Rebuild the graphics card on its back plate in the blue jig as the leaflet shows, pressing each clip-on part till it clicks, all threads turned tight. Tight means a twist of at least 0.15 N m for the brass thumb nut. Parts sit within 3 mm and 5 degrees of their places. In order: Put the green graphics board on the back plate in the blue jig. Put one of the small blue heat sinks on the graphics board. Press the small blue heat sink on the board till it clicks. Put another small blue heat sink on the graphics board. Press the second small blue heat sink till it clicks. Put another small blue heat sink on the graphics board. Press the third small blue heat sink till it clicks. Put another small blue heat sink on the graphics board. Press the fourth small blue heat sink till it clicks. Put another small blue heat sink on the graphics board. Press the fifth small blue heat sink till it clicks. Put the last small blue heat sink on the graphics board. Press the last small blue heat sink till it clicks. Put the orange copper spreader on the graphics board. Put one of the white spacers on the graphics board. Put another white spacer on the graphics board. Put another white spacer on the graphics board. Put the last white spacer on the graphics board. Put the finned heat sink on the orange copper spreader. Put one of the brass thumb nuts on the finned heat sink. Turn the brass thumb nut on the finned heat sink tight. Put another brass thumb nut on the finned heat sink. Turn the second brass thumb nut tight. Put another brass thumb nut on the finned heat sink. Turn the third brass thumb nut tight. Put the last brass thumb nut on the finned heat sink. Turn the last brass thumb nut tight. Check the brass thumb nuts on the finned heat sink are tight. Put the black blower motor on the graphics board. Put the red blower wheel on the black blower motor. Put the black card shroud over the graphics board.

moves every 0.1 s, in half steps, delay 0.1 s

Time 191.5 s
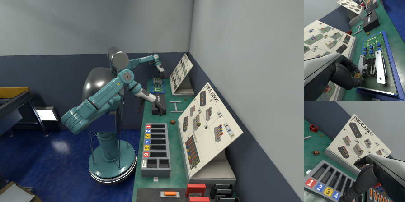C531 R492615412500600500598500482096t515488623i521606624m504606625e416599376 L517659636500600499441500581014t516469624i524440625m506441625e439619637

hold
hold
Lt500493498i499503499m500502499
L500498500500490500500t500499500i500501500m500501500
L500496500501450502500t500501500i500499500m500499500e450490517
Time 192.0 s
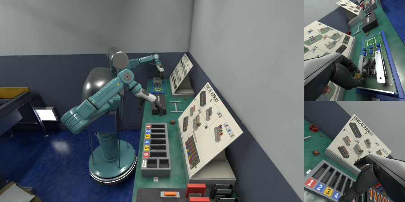C531 R492615412500600500598500482096t515488623i521606624m504606625e416599376 L517659636500600500441500581015t516470625i524440625m506441625e440619636

L498494501501410502500t500501500i500498500m500498500
L497492499500396500500t500501500i500497500m500497500
L499494498500398500500t500502500i500497500m500497500
L499496498500400500500i500497500m500496500
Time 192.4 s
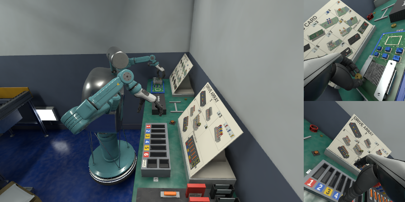C531 R492615412500600500598500482096t515488623i521606624m504606625e416599376 L517658636499600500406499533019t516472625i524438626m506438625e427618640

L500498500499402498500i500496500
L500500500499400498500
L502500499500394500500
L502500499500388500500t500500499e554490490
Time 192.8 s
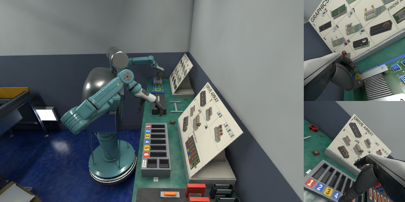C531 R492615412500600500598500482096t515488623i521606624m504606625e416599376 L517658636499600499407499463025t515473625i524434626m506434625e422617641

L503498501502382499500
L501498502503378501500
L501500502501376502500
L500502500499376503500e604490453
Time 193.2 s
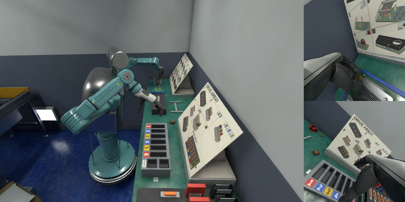C531 R492615412500600500598500482096t515488623i521606624m504606625e416599376 L518658636501600499466500406025t516473624i524433626m506434625e437616638

L499508498499376503500e598468445
L499510498502378504500e589456438
L500504500502414504500m501499500e561470453
L500502500501462502500
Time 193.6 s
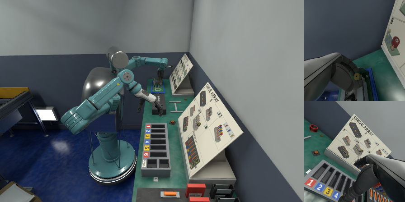C531 R492615412500600500598500482096t515488623i521606624m504606625e416599376 L518659635501600500549499413024t516473624i524435625m506434625e456611627

hold
hold
hold
Li500497500
Li500500501m500502500
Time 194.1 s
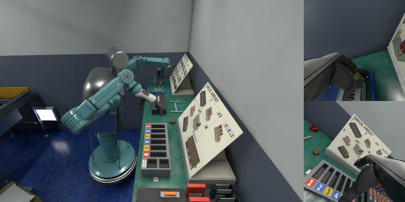C531 R492615412500600500598500482096t515488623i521606624m504606625e416599376 L518659636500600500556500417024t516473624i524435625m507433625e460609624

Lt500494500i500504500m500505500
L499504503t500491500e496490500
L501504502500506500500i500506500m500505500e492486502
L502502499500518500500t500502500i500499500e488484506
L500502500500552500500t500498499i500502499m499503499e465478523
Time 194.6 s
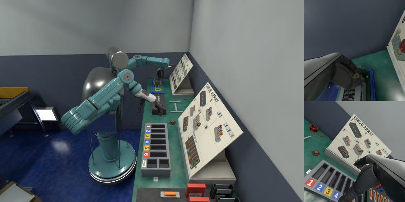C531 R492615412500600500598500482096t515488623i521606624m504606625e416599376 L518659636500600500553500415016t515469625i524438626m507437626e460608624

L500502500500590500500t500493497i499504498m499504498
L500500500499614498500t501487496i499506498m499505497e414492551
L500500500497620499500
L500500500500620500500t500488497m500505498
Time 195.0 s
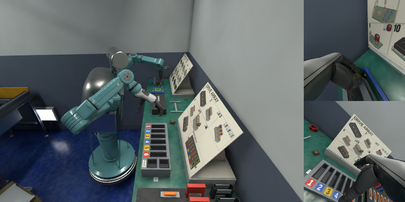C531 R492615412500600500598500482096t515488623i521606624m504606625e416599376 L518660636500600500490500400015t516468624i524440625m506439625e448605631

L500500500500620500500
L500500500499616498500
L500500500497612499500
L500500500497606499500
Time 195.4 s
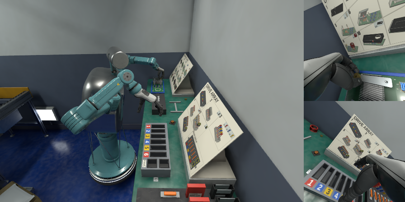C531 R492615412500600500598500482096t515488623i521606624m504606625e416599376 L517660635499600500419499441014t516468624i524440625m506439625e428610639

L501500502499600498500
L501498502499594498500
L501500502500592500500e512496498
L501500502500594500500
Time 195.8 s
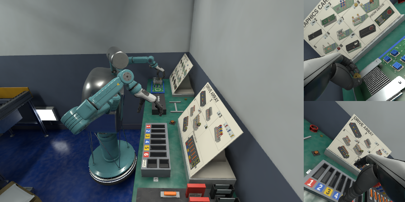C531 R492615412500600500598500482096t515488623i521606624m504606625e416599376 L517660635499600499400499508014t516468624i524440625m506439625e422613641

L501498502502598499500
L501500502500606500500
L502500499500596500500
L502498499499556498500
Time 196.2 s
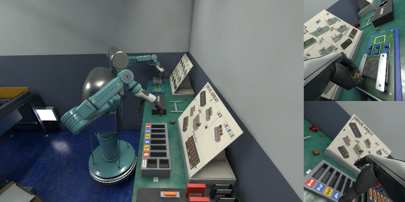C531 R492615412500600500598500482096t515488623i521606624m504606625e416599376 L517660636499600500430500571014t517468624i524439625m506439625e432613639

L501498497500520500500t498489496
hold
hold
L502498499501498502500t498490497m500503499
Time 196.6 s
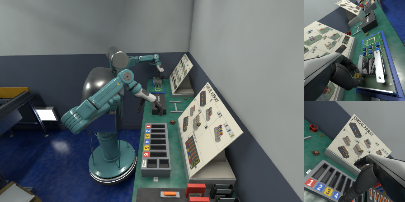C531 R492615412500600500598500482096t515488623i521606624m504606625e416599376 L517660636500600500442500581014t517469624i524440625m506439625e439613637

L502496499501490502500t499496499i500502499m500501499
L502494499501452502500t500501500i500499500m500499500
L500492500501414502500m500499500
L499492498500398500500t500501500i500498500m500498500
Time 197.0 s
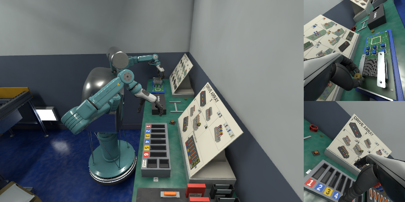C531 R492615412500600500598500482096t515488623i521606624m504606625e416599376 L517659636499600500419499559018t516471624i524438625m506438625e431613639

L499494498500402500500t501502500i500497500m500497500
L501494497499406498500i500498500
L502498499499406498500t500501500i500498500m500497500
L500500500500404500500i500498500
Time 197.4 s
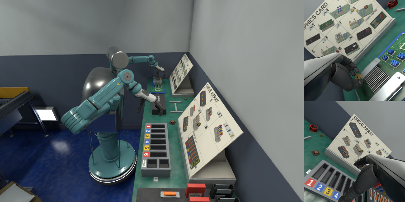C531 R492615412500600500598500482096t515488623i521606624m504606625e416599376 L517658635499600500400499494022t517472624i524436625m506435625e422613641

L500500500500400500500t499500500e525486496
L503498501500394500500
L501498502500388500500
L501502502500380500500e588476475
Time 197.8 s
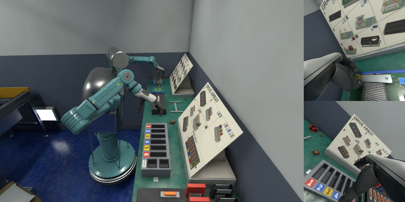C531 R492615412500600500598500482096t515488623i521606624m504606625e416599376 L517658635500600499424499435023t516472624i524434625m506434625e426611640

L501502502503376501500t499500500
L501500502501376502500
L500502500501376502500e605488446
L499508498499376503500e602482436
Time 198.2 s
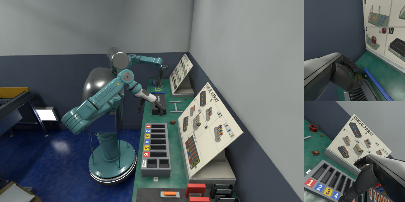C531 R492615412500600500598500482096t515488623i521606624m504606625e416599376 L518658636502600499501499400023t515472624i524434625m506434625e444607634

L498510496500398504500e581478440
L499504498501446502500e542482465
Li500498501
L498500501500498500500
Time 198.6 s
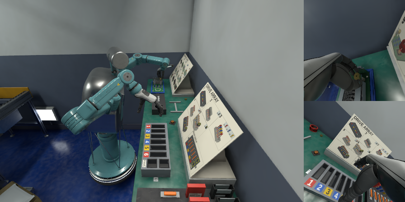C531 R492615412500600500598500482096t515488623i521606624m504606625e416599376 L518659636501600500555500417023t515472624i524435625m506434625e460603623

hold
Lt500498501i500500501m500501501
L501504502t500496500i500504500m500504500
Lt500495500i500505500
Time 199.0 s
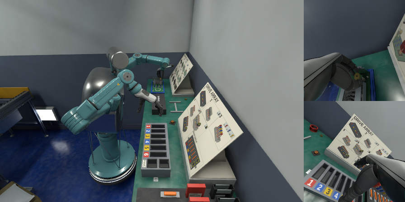C531 R492615412500600500598500482096t515488623i521606624m504606625e416599376 L517659636501600500555500417022t515472625i524435626m506435625e460603623

L500504500500508500500t500494500i500505500m501505500
L500502500500520500500t500499500i501500500m501500500
L500502500500554500500t500495498i500502499m500501499
L500502500500592500500t501490497i499504498m499504498
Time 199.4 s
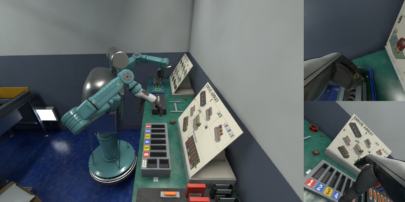C531 R492615412500600500598500482096t515488623i521606624m504606625e416599376 L518659636500600500546500411017t515470625i524439626m507437625e459603624

L500500500500616500500t501487496i498506498m499506498e409496554
L500500500500620500500
L500500500498620501500t500487496
L500500500498620501500
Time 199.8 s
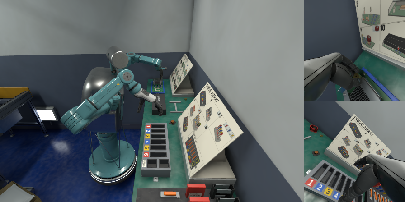C531 R492615412500600500598500482096t515488623i521606624m504606625e416599376 L518660636500600500468500405014t516468624i523439625m506439625e442603634

L498500501499618498500i500506498
L498500501499614498500
L499500503499604498500
L501500502497596499500
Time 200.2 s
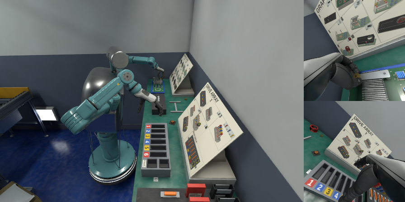C531 R492615412500600500598500482096t515488623i521606624m504606625e416599376 L517660635499600500405499468014t516467624i524440625m506438625e422611641

L501500502497590499500
L501498502497590499500e513496500
L501498502499590498500
L504498503500592500500t499489497m500506498e551504489
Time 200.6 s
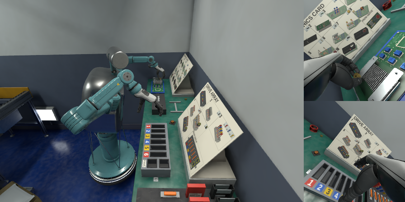C531 R492615412500600500598500482096t515488623i521606624m504606625e416599376 L517660636499600500403499524014t516467624i524440625m506438625e422612641

L503498501500602500500
L503500501497598499500
L502498499497560499500
L502498499500522500500t497488496m501505498
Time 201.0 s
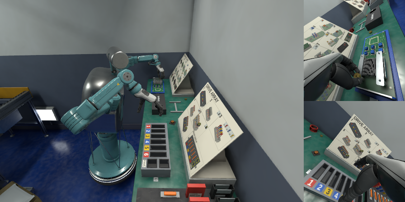C531 R492615412500600500598500482096t515488623i521606624m504606625e416599376 L517660636500600500439500579014t517468624i524440625m506439625e436613638

hold
hold
L502498499500498500500t498489497i498504499m500504498
L502496499500488500500t499495499i499502500m500502499
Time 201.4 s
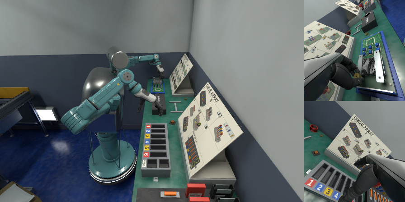C531 R492615412500600500598500482096t515488623i521606624m504606625e416599376 L517660636500600500442500581014t516468624i524440625m507439625e439613637

L502494499500452500500t501500500i501500500m499500500
L502492499501414502500t500501500i501499500m500499500
L502492499500398500500t501501500i500498500m500498500
L502494499499400498500t500501500i500497500m500498500
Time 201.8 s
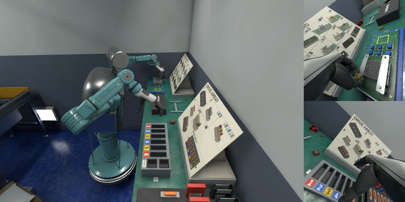C531 R492615412500600500598500482096t515488623i521606624m504606625e416599376 L517659636499600501414498551018t516470625i525439625m506437625e431613639

L500496500499404498500t500502500m500497500
L499498498497406499500
L500498500499406498500i500499500
L502500499500400500500i499498500
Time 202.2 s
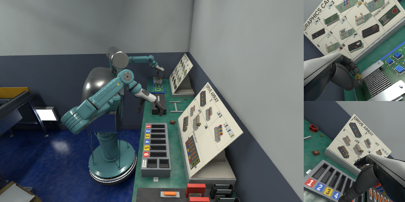C531 R492615412500600500598500482096t515488623i521606624m504606625e416599376 L517658635499600500401499485022t516472625i525436625m506434625e422613641

L503500501500394500500e547478491
L503500501500386500500t499501500
L501498502502380499500
L501500502501378502500e601476464
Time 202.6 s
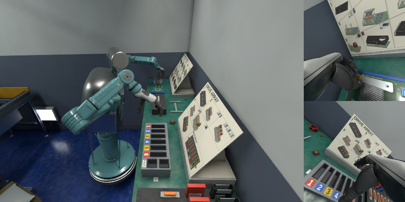C531 R492615412500600500598500482096t515488623i521606624m504606625e416599376 L518658636501600499449499414024t515473625i524434625m506434625e434609638

L501500502501376502500
L501502502501376502500
L499508498501376502500e598486438
L496510497499398503500e575472441
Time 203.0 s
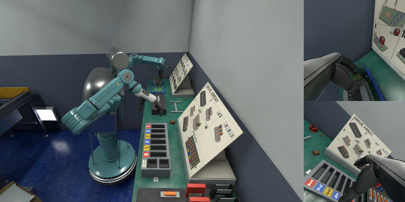C531 R492615412500600500598500482096t515488623i521606624m504606625e416599376 L518658636501600499523499403024t515473625i524434625m506434625e450607631

L499502498501444502500i500499500
hold
hold
L500502500
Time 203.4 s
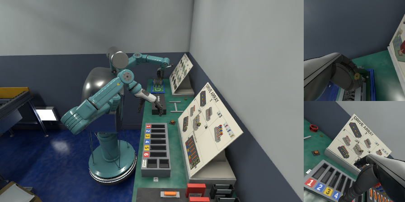C531 R492615412500600500598500482096t515488623i521606624m504606625e416599376 L518659636501600500555500417024t515473625i524435625m506434625e460603623

Li500498501
hold
L499502503
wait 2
Li500497501
Li501496501
hold
Lt500497500i501501500m500502500
L501504502t500494500i500505500m500505500
L501506502
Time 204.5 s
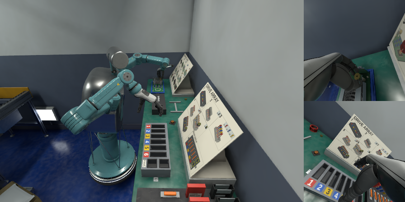C531 R492615412500600500598500482096t515488623i521606624m504606625e416599376 L517659636501600500555500417023t515473625i524436625m506434625e460603623

L500506500500506500500t500494500i500505500m500505500
L500504500500520500500t500497499i500501500m500501500
L500502500500556500500t501492498i499503499m500502499
L500502500500594500500t501487496i499505498m500504498
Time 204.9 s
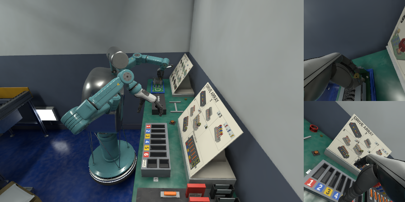C531 R492615412500600500598500482096t515488623i521606624m504606625e416599376 L517660636501600500550500414016t515470625i524440626m506438626e459603624

L500502500500616500500t501485495m500506497e409496554
L498500501498620501500i499505498
L498500501498620501500i499506498m500506498
L500502500499620498500t499486496
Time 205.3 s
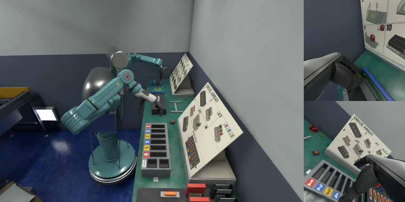C531 R492615412500600500598500482096t515488623i521606624m504606625e416599376 L517660636500600500478500402014t517468624i524440625m506439625e442603634

L500502500499618498500t498486496
L498500501499614498500
L499500503499606498500
L499500503499596498500
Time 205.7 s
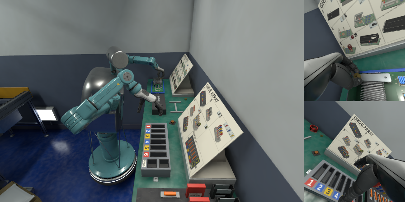C531 R492615412500600500598500482096t515488623i521606624m504606625e416599376 L517660636499600500413499451014t517468624i524440625m507438625e425610640

L499500503499592498500
L501500502500590500500e515498499
L501500502500590500500
L502500504498592501500
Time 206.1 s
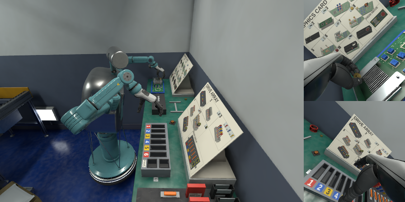C531 R492615412500600500598500482096t515488623i521606624m504606625e416599376 L517660636499600501403499524014t517468624i524440625m507438625e424611640

L502500504498602501500t498487496e581508483
L503500501497598499500
L502500499497562499500
hold
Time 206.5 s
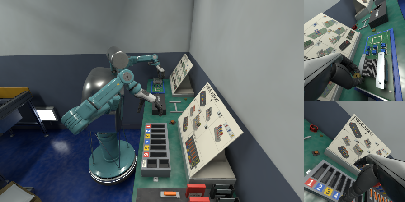C531 R492615412500600500598500482096t515488623i521606624m504606625e416599376 L517660636499600500438500579014t517468624i524440625m507438625e438613637

L502500499500504500500
Lt497490497i499505499
Lt497492498i499504499m500505498
L502498499500498500500t499496499i500502499m500502499
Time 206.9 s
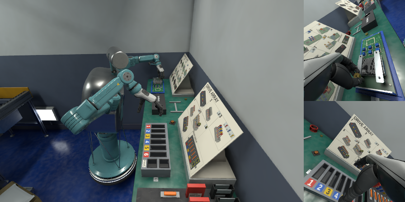C531 R492615412500600500598500482096t515488623i521606624m504606625e416599376 L517660636500600500442500581014t516468624i524440625m507438625e439613636

L502498499500494500500t501500500i500499500m500499500
L503496501500464500500t501500500
L501494502501424502500t500501500i500498500m500498500
L498492501500402500500t500501500i500498500m500497500
